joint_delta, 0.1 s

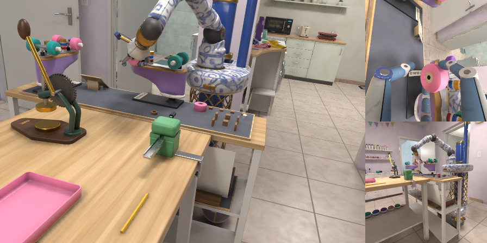R joints 21 49 13 78 -49 96 -157, 453 -265 993, -60 -55 -58, -80 45 40, 58, tips 0 -35 147, 33 18 147, -33 18 147. Torso joints 542. Base. Camera 1567 248 1246, -90 -22 -39, -27 96 10

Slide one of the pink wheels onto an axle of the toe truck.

R502495500509501497502485t500499500i466495488m533496488 B500500500
